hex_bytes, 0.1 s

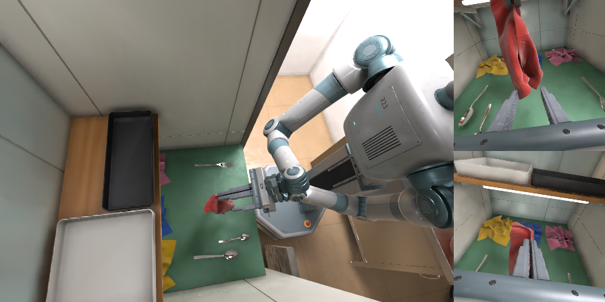R 74 779 167, -86 50 -12, -13 0 99, 4. L 143 950 180, -91 40 -12, -13 0 99, 50. Base. Camera 1850, 11 91 40, 99 -12 0

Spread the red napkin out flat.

800800800800800800F4E8257FC8378008008009B3800800800
